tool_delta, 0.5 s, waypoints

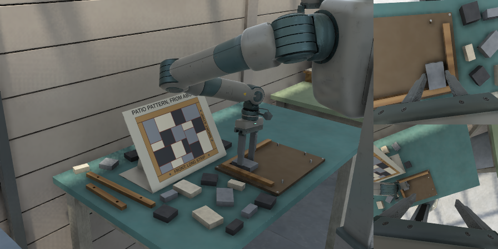R 496 270 1554, 0 100 0, 94 0 35, 128. L 237 708 1381, -5 99 -14, -67 -13 -73, 62. Base. Camera 1628, 0 38 93, 100 -1 0

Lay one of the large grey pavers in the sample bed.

R500500500 L501518500493493500500 B500500500
